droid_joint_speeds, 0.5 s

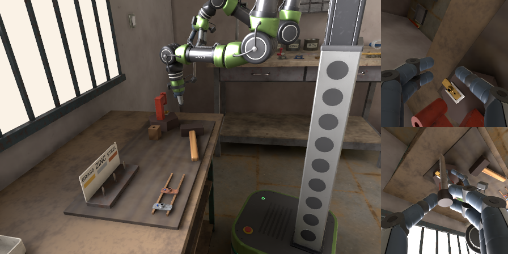R joints -36 2 122 -23 -85 -118, 468 42 1126, 14 37 -92, -92 39 2, 13, tips 0 -16 145, 12 14 147, -12 13 146. L joints 2 -1 92 3 -97 -52, 492 157 923, 34 -53 -78, -56 55 -62, 31, tips 0 25 146, 12 -23 147, -12 -23 147. Torso joints 805. Base. Camera -143 1094 1300, 48 -77 -42, -86 -51 -6

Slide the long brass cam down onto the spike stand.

[0.00, 0.00, 0.00, 0.00, 0.00, 0.00, 1.00, 0.000, 0.000, 0.000, 0.000, 0.000, 0.000, 0.000, 0.000, 0.000, -0.28, 0.36, -0.45, 0.11, -0.25, 1.50, 0.76, 0.000, 0.000, 0.000, 0.000, 0.000, 0.000, 0.000, 0.000, 0.000, 0.000, 0.000, 0.000, 0.000]
